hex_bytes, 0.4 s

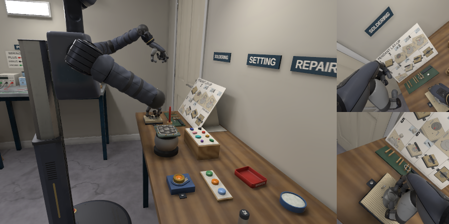R -88 437 1225, -13 99 4, 91 10 40, 16, tips 17 25 107, 17 68 108, 7 44 71, -10 41 62, -22 41 56. L -56 91 1308, 0 100 0, -99 0 -16, 19, tips 17 -23 106, 17 -70 107, 6 -43 74, -10 -40 66, -21 -39 60. Base. Camera 464, 1 31 95, 100 -3 0

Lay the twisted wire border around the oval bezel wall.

8048007E9800800800D558008008008008008008007FE80C8027FE8288077F481B800800800800800800CEF800800800800800800800800800800800800800800800800800800
